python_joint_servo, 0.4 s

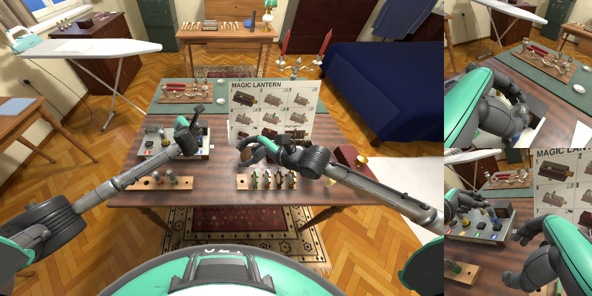R joints 15 59 -43 126 37 -32 78, 403 -66 206, 1 74 -67, 100 -2 -1, 52, tips 15 13 124, 24 80 125, 6 80 125, -10 40 66, -21 39 60. L joints 32 30 -55 99 -17 -69 132, 580 109 184, 66 -37 -66, -56 -82 -10, 19, tips 15 -29 124, 23 -60 125, 6 -64 125, -10 -43 56, -22 -42 51. Torso joints 369. Base. Head 0 50. Camera 87 0 641, 62 0 -78, 0 -100 0
right.servo_j([0.257, 1.030, -0.748, 2.200, 0.641, -0.566, 1.362])
right.gripper.move(0.052)
right.move_thumb(0.015, 0.013, 0.124)
right.move_index(0.024, 0.080, 0.125)
right.move_middle(0.006, 0.080, 0.125)
right.move_ring(-0.010, 0.040, 0.066)
right.move_little(-0.021, 0.039, 0.060)
left.servo_j([0.555, 0.525, -0.958, 1.734, -0.294, -1.210, 2.300])
left.gripper.move(0.019)
left.move_thumb(0.015, -0.029, 0.124)
left.move_index(0.023, -0.060, 0.125)
left.move_middle(0.006, -0.064, 0.125)
left.move_ring(-0.010, -0.043, 0.056)
left.move_little(-0.022, -0.042, 0.051)
torso.move(0.369)
base.move(0.000, 0.000, 0.000)
head.move(-0.001, 0.872)

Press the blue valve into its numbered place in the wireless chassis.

right.servo_j([0.257, 1.031, -0.748, 2.200, 0.642, -0.565, 1.362])
right.move_little(-0.021, 0.040, 0.059)
left.servo_j([0.545, 0.516, -0.974, 1.720, -0.363, -1.211, 2.327])
left.gripper.move(0.004)
left.move_thumb(0.015, -0.036, 0.122)
left.move_index(0.023, -0.059, 0.125)
left.move_middle(0.006, -0.058, 0.123)
left.move_little(-0.021, -0.042, 0.051)
